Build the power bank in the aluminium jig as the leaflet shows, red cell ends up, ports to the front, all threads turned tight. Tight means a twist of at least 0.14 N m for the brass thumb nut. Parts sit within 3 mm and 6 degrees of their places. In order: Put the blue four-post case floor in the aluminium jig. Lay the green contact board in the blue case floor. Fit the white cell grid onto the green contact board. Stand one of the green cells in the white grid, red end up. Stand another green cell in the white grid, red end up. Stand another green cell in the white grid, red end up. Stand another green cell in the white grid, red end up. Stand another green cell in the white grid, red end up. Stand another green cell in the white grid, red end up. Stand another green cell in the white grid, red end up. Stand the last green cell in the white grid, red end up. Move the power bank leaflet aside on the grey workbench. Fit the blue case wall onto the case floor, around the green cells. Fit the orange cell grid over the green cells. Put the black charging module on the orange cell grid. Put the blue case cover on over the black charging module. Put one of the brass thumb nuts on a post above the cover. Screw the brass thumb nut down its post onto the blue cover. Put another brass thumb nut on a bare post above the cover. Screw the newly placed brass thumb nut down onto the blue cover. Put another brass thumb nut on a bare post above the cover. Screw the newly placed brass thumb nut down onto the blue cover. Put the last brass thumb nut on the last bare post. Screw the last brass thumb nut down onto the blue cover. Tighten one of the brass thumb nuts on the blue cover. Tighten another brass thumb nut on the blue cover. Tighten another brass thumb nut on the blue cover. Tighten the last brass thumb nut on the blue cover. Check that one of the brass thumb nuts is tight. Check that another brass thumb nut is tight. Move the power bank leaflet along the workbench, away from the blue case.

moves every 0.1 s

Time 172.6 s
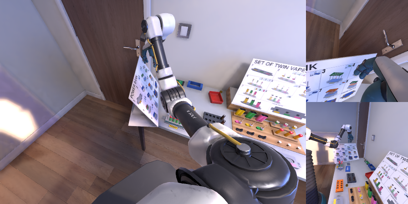C549 R497586402509599494437510577065t515507624i524586626m506586625r490540566l479539560e522588331 E468547

R518499502502519501500
R518498502503518501500
R518498501503518501500
R519498501502518501500
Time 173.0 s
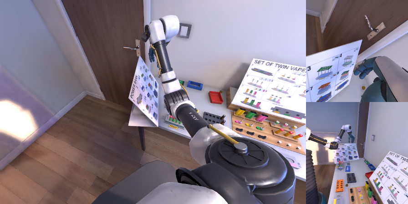C549 R504586404505600496459506591065t515507624i524586626m506586625r490540566l479539560e526591330 E468547

R519499501502519501500
R519498502502519501500
R518500502502518501500
R518504502502518501500
